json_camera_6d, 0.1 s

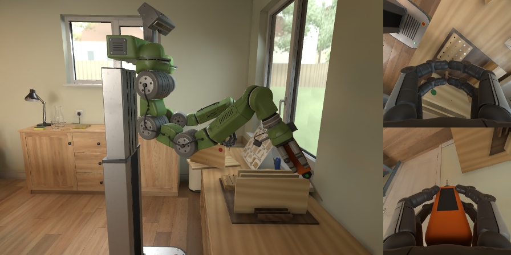R 346 119 711, 52 85 -2, 35 -19 92, 28, tips 18 -21 144, 18 23 145, -18 27 146, -18 -24 145. L 214 114 1331, -1 99 16, 82 -8 56, 0, tips 19 8 130, 18 -5 130, -18 -8 131, -18 8 132. Base. Camera 1362, 1 -98 -20
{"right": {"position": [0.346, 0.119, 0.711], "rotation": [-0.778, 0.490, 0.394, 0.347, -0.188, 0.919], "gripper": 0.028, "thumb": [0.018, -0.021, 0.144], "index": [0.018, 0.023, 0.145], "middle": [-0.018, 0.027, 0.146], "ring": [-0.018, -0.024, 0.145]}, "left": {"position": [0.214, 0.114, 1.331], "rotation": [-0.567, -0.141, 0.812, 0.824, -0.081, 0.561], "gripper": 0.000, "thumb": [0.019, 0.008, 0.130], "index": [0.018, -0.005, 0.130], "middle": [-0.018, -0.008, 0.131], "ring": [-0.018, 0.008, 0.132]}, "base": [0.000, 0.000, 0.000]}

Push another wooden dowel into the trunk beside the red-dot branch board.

{"right": {"position": [0.346, 0.118, 0.711], "rotation": [-0.777, 0.491, 0.394, 0.347, -0.188, 0.919], "gripper": 0.014, "thumb": [0.018, 0.014, 0.125], "index": [0.022, -0.026, 0.111], "middle": [-0.013, -0.025, 0.115], "ring": [-0.013, 0.025, 0.115]}, "left": {"position": [0.217, 0.112, 1.341], "rotation": [-0.695, -0.129, 0.707, 0.719, -0.103, 0.688], "gripper": 0.000, "thumb": [0.019, 0.006, 0.129], "index": [0.018, -0.002, 0.129], "middle": [-0.018, -0.003, 0.128], "ring": [-0.018, 0.003, 0.129]}, "base": [0.000, 0.000, 0.000]}
